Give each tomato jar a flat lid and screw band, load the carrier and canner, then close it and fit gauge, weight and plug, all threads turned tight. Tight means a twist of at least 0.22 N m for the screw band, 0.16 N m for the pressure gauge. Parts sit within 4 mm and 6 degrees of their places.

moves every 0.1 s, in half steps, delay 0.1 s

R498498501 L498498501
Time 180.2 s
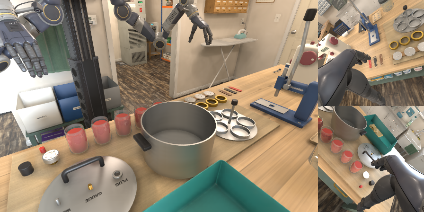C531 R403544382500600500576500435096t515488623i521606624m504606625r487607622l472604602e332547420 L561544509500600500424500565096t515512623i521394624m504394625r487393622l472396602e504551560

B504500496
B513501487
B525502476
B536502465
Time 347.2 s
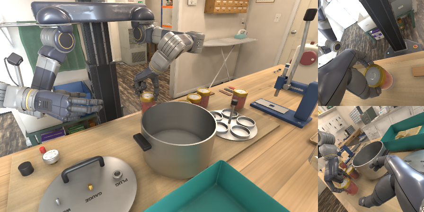C531 R452566371562534571575500434081t515499624i524595625m506594625r490540566l479539559e371595409 L490577405500600500591500459057t514490624i524418625m506418625r490457556l478458551e545535461

R592508573 L502454499500418500500e534488562
R591510572 L502454499500418500500e532474563
R584508569 L500454500498420501500e526470560
R575506563500502500500 L500454500497420499500e520458559
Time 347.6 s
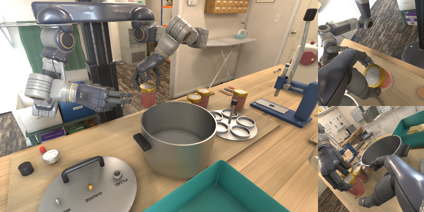C531 R473568387561534571576500435081t515499624i524595625m506594625r490540566l479539559e378599413 L491567405500600500598500520057t514490624i524418625m506418625r490457556l478458551e552531474

R561508555 L500458500500424500500e514446553
R544514545 L500464500500436500500t503470495
R533518538 L500474500500456500500
R530518538 L498488501500480500500
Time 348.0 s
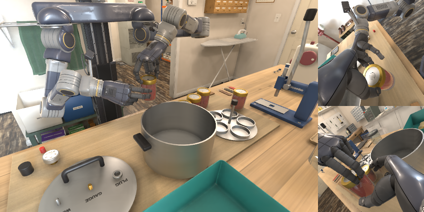C531 R485570398562534571575500434081t515499624i524595625m506594625r490540566l479539559e382601415 L491559404501600500576500565057t514490624i524418625m506418625r490457556l478458551e554520484

R528516534t500509500i500490500m500491500 L498496501
R522512529t500513500i500487500m500488500
R513508520t500512500i500487500m500488500
Rt500511500i500494500m500490500
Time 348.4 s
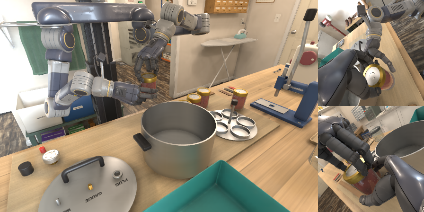C531 R491573404562534571575500434062t515508624i524584625m506585625r490540566l479539559e385602419 L491558404501600500572500569057t515490624i524418625m506418625r490457556l478458551e554520484

Rt500504500i500498500m500499500 L497496502498500501500
Rt501516499i499493500m500494499r500501498l500500499
Rt502527496i499488499m500489497r500500497l500500497
Rt502530495i499485499m499486497
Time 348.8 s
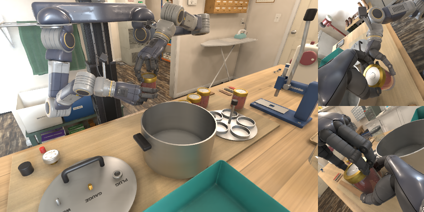C531 R492574405562534571575500434059t515509624i524583625m506583625r490540565l479540559e385602419 L491558404500600500572500569057t515491624i524418625m506418625r490457556l478458551e554520484

Rt502531495i499484498m499485497r500500497l501500498 L497496499500520500500
Rr500500497l501501498 L498496501500558500500e494534458
Rm500485497r500500497l501501498 L498496501500584500500
Rr500500497l500500498 L497498499500592500500e476532425
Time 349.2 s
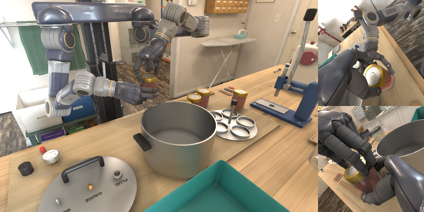C531 R492573405562534570575500434057t516510624i524582625m506583625r490540561l479540555e385602419 L492558404501600500588500547057t516491624i524418625m506418625r490457556l478458551e553526477

Rr500500497l500500498 L496496501501574502500
L497494502501536502500
Rr499501498l500501498 L496494505500510500500
hold
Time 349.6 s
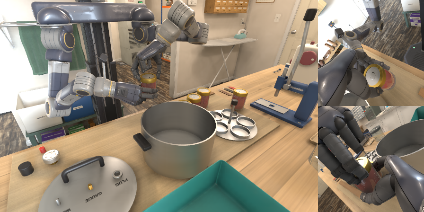C531 R491574404562534571575500434057t516510624i524582625m507583625r491540558l479540553e385602419 L491558404500600500600500507057t516491624i524418625m506418625r490457556l478458551e549528469

hold
Rt501531494r500501499l500501499 L498500501500486500500t500484499i499508500m500507499
L498500501500472500500t499500500i500501500m500501500e509494521
L499496503500478500500t500501500i500499500m500499500
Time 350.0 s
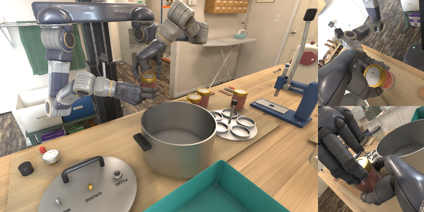C531 R492574404562534571575500434057t515510624i524582625m507583625r490541557l478542551e385602419 L491559404500600500599500514058t515491624i524418626m506418626r490457556l478458551e550528471

Rr500502499 L499496503t501502500i500497500m500497500
Lt501503500i500496500m500496500
R498498501 Lt500507500i500492500m500493500r500501502l500501501
Li500492500m500492500r501503503l500500503
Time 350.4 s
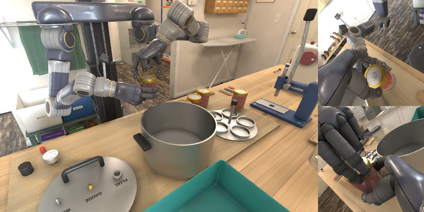C531 R492574405562534571575500434057t513510624i524582625m507583625r490543556l478542551e385602419 L491558404500600500598500521066t516495625i524414626m506414626r490457556l478458551e551527472

Lt499503500r500502506l500501503
Lr500501504l501502506
Rt505530494 Lr500500503
Lr500500502l500500503
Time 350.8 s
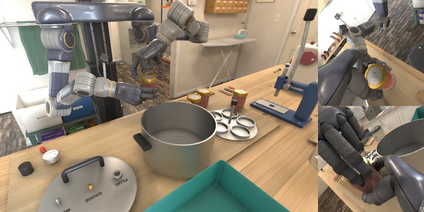C531 R492574405562534571575500434057t513510624i524582625m507583625r490543556l478542551e385602420 L491558404500600500598500521077t515499625i524407626m506408626r490460562l478460556e551527472

Lr500500502l500500502
Lr500500502
Lr500500502
Lr500500502
L497500502
